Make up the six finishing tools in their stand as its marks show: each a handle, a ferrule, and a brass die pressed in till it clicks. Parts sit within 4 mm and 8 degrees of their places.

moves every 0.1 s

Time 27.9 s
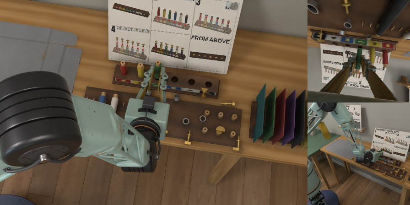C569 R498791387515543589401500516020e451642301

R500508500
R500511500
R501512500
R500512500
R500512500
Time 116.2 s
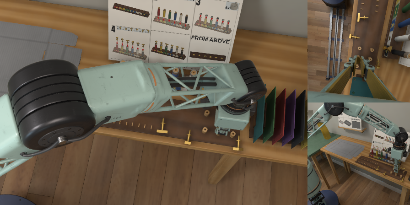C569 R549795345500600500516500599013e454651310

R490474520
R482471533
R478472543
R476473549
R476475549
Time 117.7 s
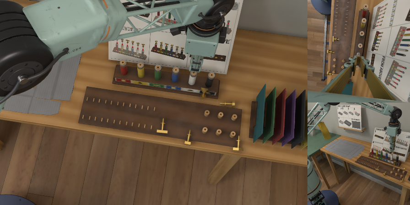C569 R528772388500600500516500599013e436641331

hold
R500501500
R500502500499500499500
R499504500
R499505501
R500505500
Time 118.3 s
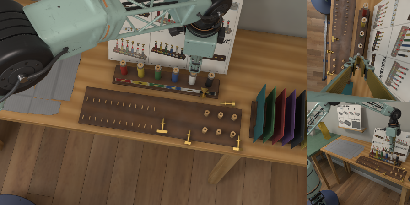C569 R528774388501600500516500599013e436641331

R500505500
R500504500
R500505500
hold
R500504500
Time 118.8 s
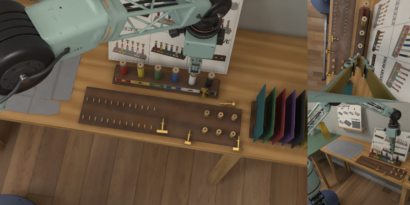C569 R528776388501600500516500599013e437642331

hold
hold
hold
R500501499500500500510
R500501499500500500509
hold
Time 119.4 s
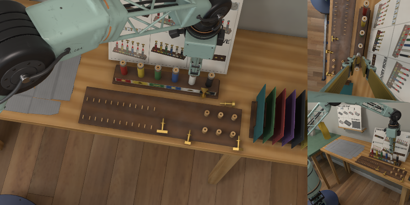C569 R528776388501600500516500599022e437642331

hold
R500497500
R500491500
R500489500
R501491500
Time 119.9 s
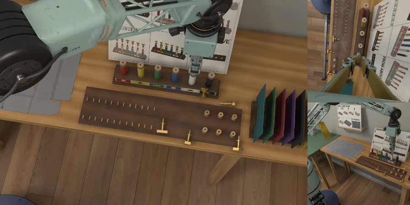C569 R528773388501600500516500599022e436641331

R502496500
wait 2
R500500500
hold
R500500500500500500478
hold
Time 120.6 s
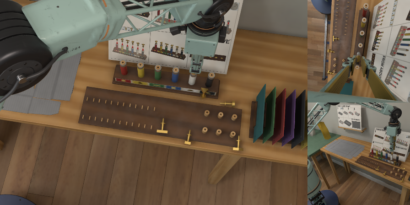C569 R528772388501600500516500599022e436641331

hold
hold
hold
hold
R500501500
R500503500
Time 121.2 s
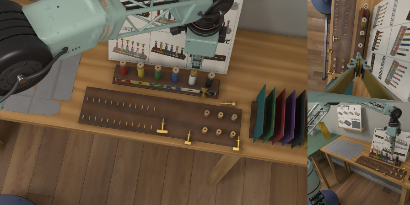C569 R528772388501600500516500599000e436641331

R500505500
R500506500
R500506500
R500508500
R500510500
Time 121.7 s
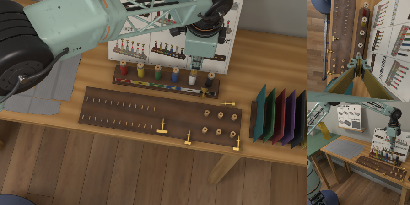C569 R528774388501600500516500599000e436641331

R500511500
hold
R500507500
R500506500
R500504500
R500501500
R500499500
R500498500
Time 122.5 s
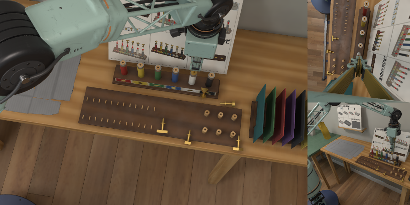C569 R528775388501600500516500599000e437642331

hold
hold
hold
R500496498500501498516
R501491494500501496500
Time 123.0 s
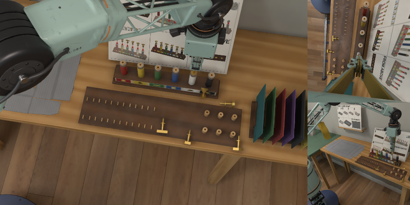C569 R529774388502600500516500599000e436640331

R502490484500502491500
R504493476500503485500
R503495472502503481500
R503497472505502479500
R503501474508501480500
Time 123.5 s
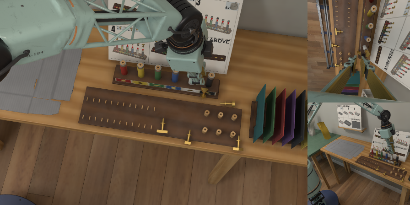C569 R531771376528596503520491598016e424623322

R502504477511499482500
R501509481513498486500
R501513484516498489500
R501516487518498491500
R500519490519497492500
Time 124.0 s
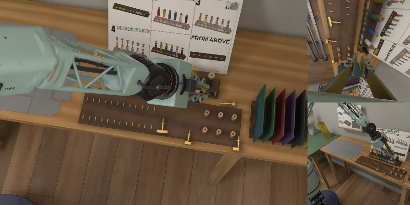C569 R532776366551582527512462592016e422616310

R499522493521497493500
R500524497524497495500
R500525498527496498500
R499525501529494501500
R500525501530494504500
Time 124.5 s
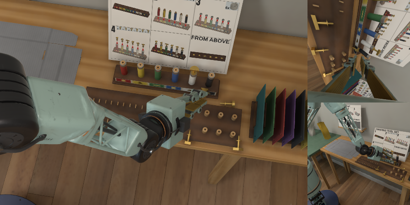C569 R532788365555559560504427568016e441630300

R500525501528493505500
R501525502526493505500
R501522502521494504500
R502519503516494502500
R503513505511496501500
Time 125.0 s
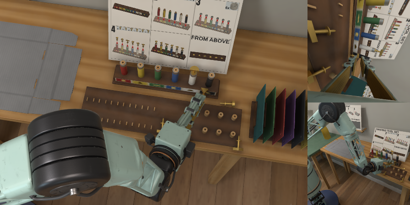C569 R532799366544535583506407536016e463656290

R504509506506498500500
hold
hold
hold
hold
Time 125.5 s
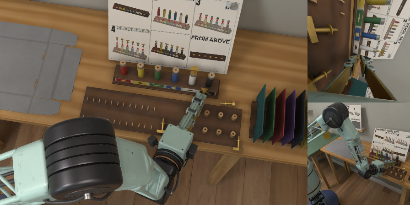C569 R533802368543530585506405531016e466662290

hold
hold
R501501503500499500500
R503502507
R505504510
R505504511
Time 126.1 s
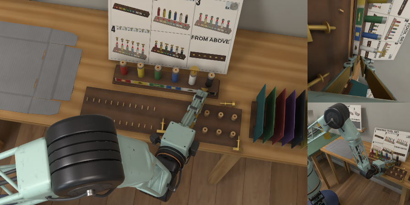C569 R534803371542530586505405531016e467663291

R505503510
R503502507
R501500503
hold
hold
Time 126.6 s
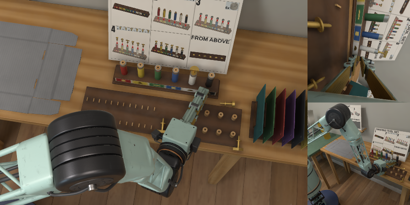C569 R535803373542530586505405531016e467665294

R501500500
R501500500500500500484
hold
hold
hold
hold
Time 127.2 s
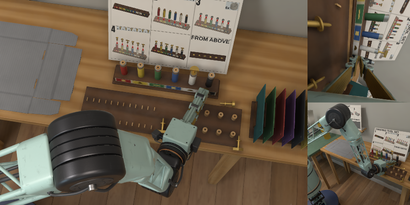C569 R536803373542530586505405531008e467665294

hold
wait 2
R500493500
R500485500
R499472500
R499462500500498501500
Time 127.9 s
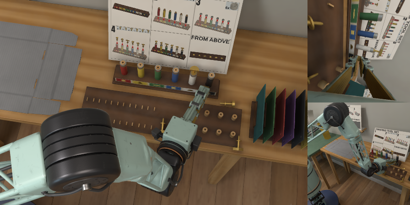C569 R536797373542530585505405531008e464659293

R499450501502492501500
R498442501504486502500
R491440504506478502500
R482443506508473503500
R471455510510471503500
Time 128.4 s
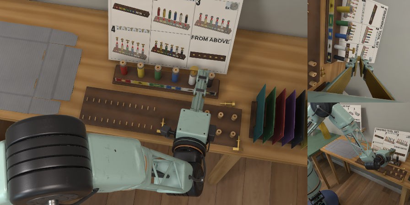C569 R531767375516526595501404526008e457644284

R460468513511471503500
R454482516512471504500
R449491516512470504500
R446501518511470505500
R444509519511471505500
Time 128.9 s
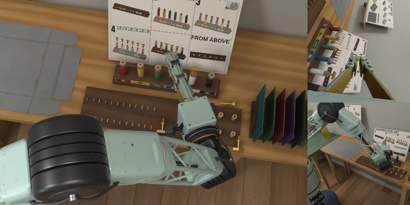C569 R506758384466511593497401511008e463656290

R451520516509476504500
R461530513508481503500
R476534507505488502500
R490533503503494502500
R497525500
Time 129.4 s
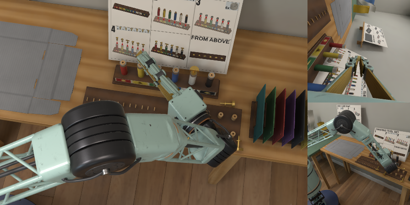C569 R489772389440500580500400500008e471678302

R499517501
R499507500
R500502500
hold
hold
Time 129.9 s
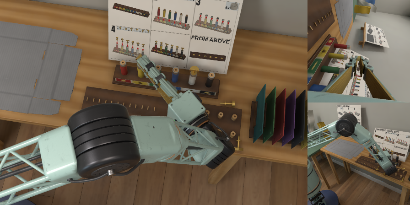C569 R489776389440500580500400500008e472681303

hold
R500501500
R500503500
R500504500501501500500
R500505500
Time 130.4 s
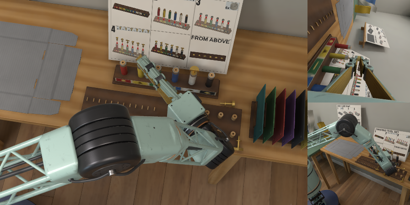C569 R489777389441499581500400499008e472682303

R500505500
R500506500
R499506500
R500507501
R500507501
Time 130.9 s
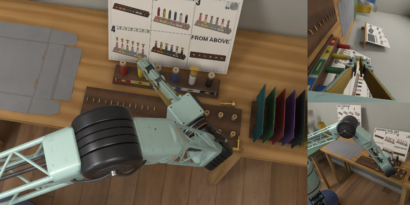C569 R489780390441499581500400498008e473685303

R500507500
R500508500499500500500
R500510500
R500510501
R500507501
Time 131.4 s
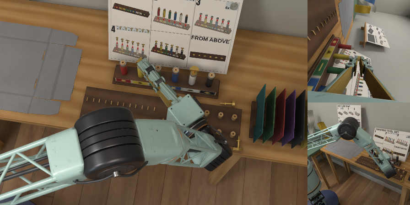C569 R489782389441497580501400497008e474687303

R500506501
R499503501
R499502500
hold
hold
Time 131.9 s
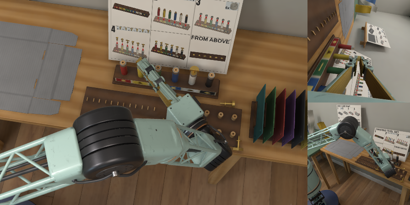C569 R489781389441498581501400499008e474686303

hold
R500500500500500500500
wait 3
R500500500500500500510
R500500500500500500508
hold
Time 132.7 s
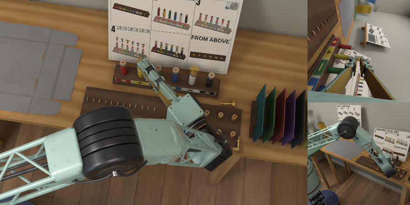C569 R489781389441499581500400499016e474686303

hold
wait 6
R499501500
hold
hold
hold
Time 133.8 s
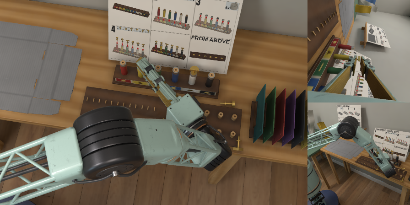C569 R489782389441499581501400499016e474686303

R504501495
R510501490499500499500
R518496484499500495500
R525492482499499489500
R535497480498499481500
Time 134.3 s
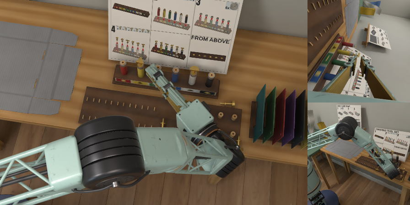C569 R498780382440506580489401500016e475685298

R543506481497500475500
R544509482496500472500
R541510483496500471500
R537510485496501471500
R535510485496501470500
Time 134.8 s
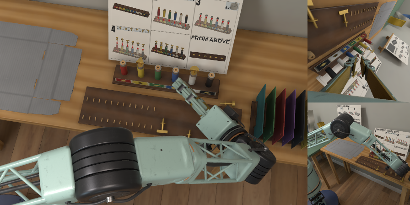C569 R520785373450538578443418504016e474678290

R535509486495501469500
R535509486495501469500
R535510486495501470500
R536510485495501470500
R538510485494501469500
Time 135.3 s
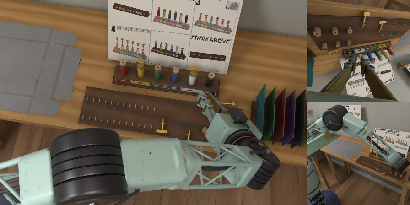C569 R539790365478562575409460506016e469664286

R540512485494501469500
R541514487495502472500
R540517491496502475500
R533519497496502480500
R525519504497502486500
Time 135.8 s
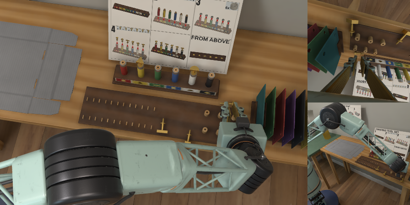C569 R559799360506570571400501507016e467661285

R515516508498502491500
R506511508
R501505505
hold
hold
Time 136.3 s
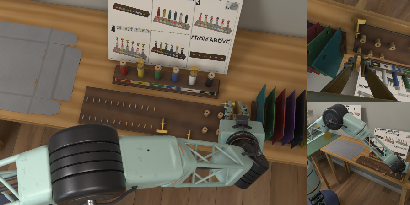C569 R562803362510570570401507508016e468663287

hold
hold
R500503502
R501505505
R501509508
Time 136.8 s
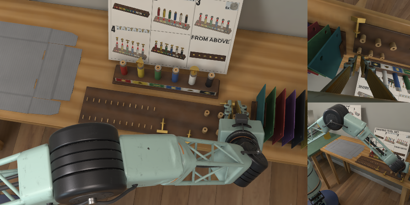C569 R562804363511570570401507508016e468664288

R501509509
R502508508500500500500
R501505505
R500503502
hold
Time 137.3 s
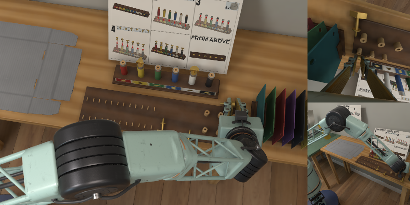C569 R563807367510570570401506508016e469667290

hold
R500500500500500500484
hold
hold
hold
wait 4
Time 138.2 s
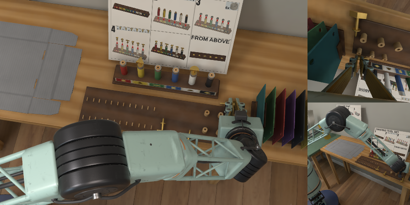C569 R563807367510570570401506508008e469667290

R500493500
R500485500
R500473500501498497500
R500463501502496494500
R499451500504494491500
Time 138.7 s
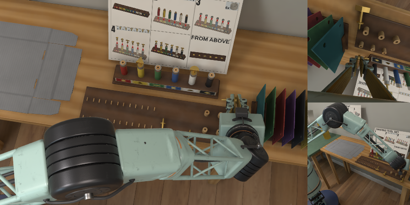C569 R563797367512569572401511506008e466660289

R496444501506492488500
R488443503509490485500
R477447506510488483500
R467459508511487482500
R459472511511487483500
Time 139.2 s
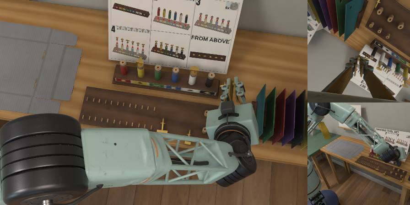C569 R553769369518554582409541493008e454641285

R456484512511487483500
R453492513511486482500
R452497513511485481500
R449500513512484480500
R446501514512484480500
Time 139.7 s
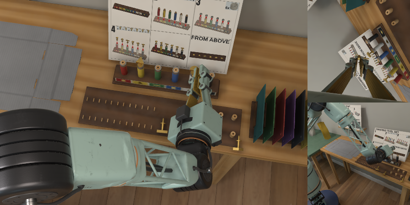C569 R528764376515533593433573485008e451637285

R444501514512483479500
R443501515512483479500
R442500514513483479500
R441501515513484480500
R440503515512484481500
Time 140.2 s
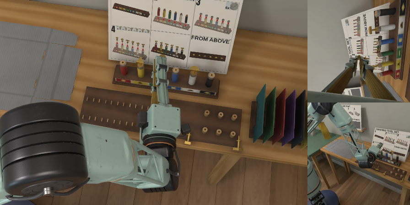C569 R497763383499512599473595489008e455644290

R442507514510486484500
R447513512508488487500
R457518510507490490500
R470523508505492493500
R482523504503494496500
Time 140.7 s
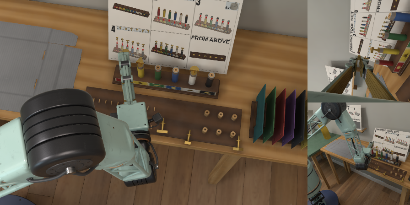C569 R473770389485501599497600499008e460654299

R491519502501496498500
R497512501
R499506500500500499500
hold
hold
